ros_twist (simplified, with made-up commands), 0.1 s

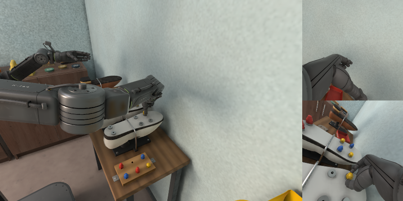R 613 -228 135, -1 -2 -100, 49 87 -2, 12, tips 13 22 104, 13 57 105, 5 36 62, -8 34 56, -18 33 50. L 497 201 301, 51 -85 -9, -86 -52 2, 81, tips 13 10 103, 18 -89 104, 3 -89 105, -11 -90 102, -24 -88 86. Base. Camera 238 -736 592, 53 66 -53, 79 -61 3

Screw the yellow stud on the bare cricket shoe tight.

right_twist: {linear: {x: 0.001, y: 0.007, z: 0.001}, angular: {x: 0.01, y: 0.00, z: 0.25}}
right_gripper: {position: 0.007}
right_thumb: {thumb_x: 0.000, thumb_y: 0.010, thumb_z: 0.000}
right_index: {index_x: 0.000, index_y: -0.025, index_z: 0.001}
right_middle: {middle_x: 0.000, middle_y: 0.000, middle_z: 0.000}
right_ring: {ring_x: 0.000, ring_y: 0.000, ring_z: 0.000}
right_little: {little_x: 0.000, little_y: 0.000, little_z: 0.000}
left_twist: {linear: {x: 0.003, y: 0.005, z: -0.002}, angular: {x: 0.00, y: 0.00, z: 0.00}}
left_gripper: {position: 0.081}
left_thumb: {thumb_x: 0.000, thumb_y: 0.000, thumb_z: 0.000}
left_index: {index_x: 0.000, index_y: 0.000, index_z: 0.000}
left_middle: {middle_x: 0.000, middle_y: 0.000, middle_z: 0.000}
left_ring: {ring_x: 0.000, ring_y: 0.000, ring_z: 0.000}
left_little: {little_x: 0.000, little_y: 0.000, little_z: 0.000}
cmd_vel: {linear: {x: 0.000, y: 0.000}, angular: {z: 0.00}}
